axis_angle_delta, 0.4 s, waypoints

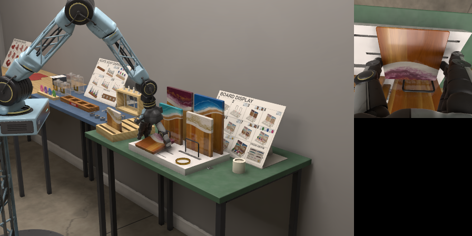R 706 26 69, 16 11 -98, -57 82 0, 144, tips 0 -88 176, 30 102 174, 0 79 177, -30 104 173. Base. Camera 595 -2060 812, 10 95 -29, 99 -10 0

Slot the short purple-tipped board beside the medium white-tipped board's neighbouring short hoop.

position: -0.4 -0.3 1.5; rotation: 0.59 -0.80 -0.01 10.7; gripper: 12.9; thumb: 0.0 2.5 0.7; index: 0.0 0.6 -0.4; middle: 0.0 -4.1 0.3; ring: 0.0 0.0 0.0
base: 0.0 0.0 0.0
